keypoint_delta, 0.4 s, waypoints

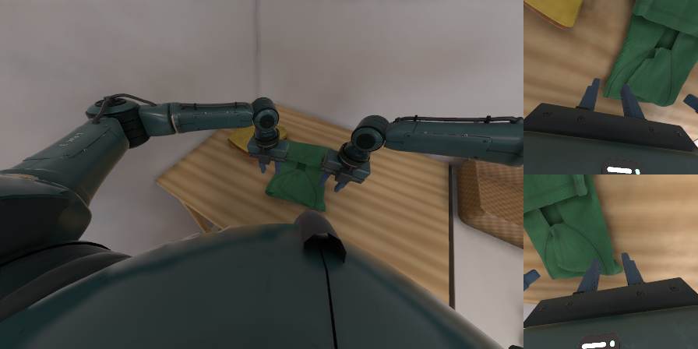R 210 450 302, -10 99 3, 94 11 -33, 39. L 29 452 363, 11 99 -3, 94 -12 -32, 38. Base. Head 14 53. Camera 1277, 0 79 61, 100 0 0

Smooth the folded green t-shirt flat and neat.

R489515471499500499499500499 L491515471499500499499500499 B500500500
